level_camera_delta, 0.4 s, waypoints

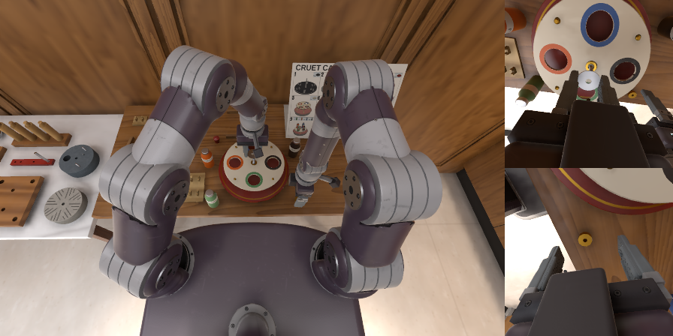R 163 772 314, 0 100 1, 8 -1 100, 85. L 0 685 424, 0 100 -1, 100 0 -1, 33. Base. Head 0 62. Camera 844, 0 88 47, 100 0 0

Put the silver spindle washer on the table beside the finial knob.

R479471525499543500499 L472481519499500500494 B500500500
